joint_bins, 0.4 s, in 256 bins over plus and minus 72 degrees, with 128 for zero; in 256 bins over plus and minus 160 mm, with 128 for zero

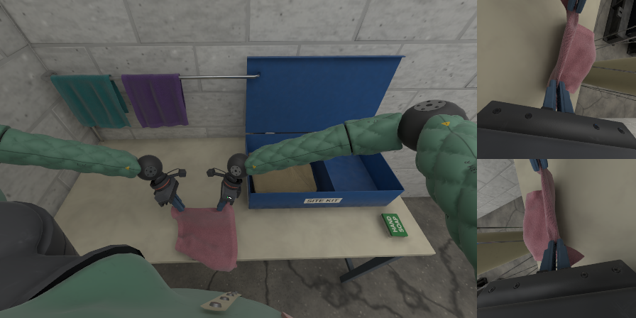R joints 83 5 -120 102 -78 44 -22, 466 232 131, -40 25 -88, 89 35 -30, 4. L joints 76 83 -121 127 -91 42 -31, 411 375 131, -11 -45 -88, -89 -36 29, 5. Torso joints 923. Base. Head 20 49. Camera 137 35 859, 61 22 -76, 34 -94 0

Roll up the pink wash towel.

129 132 133 135 141 138 128 13 129 133 132 135 143 141 127 12 128 128 128 128 128 128
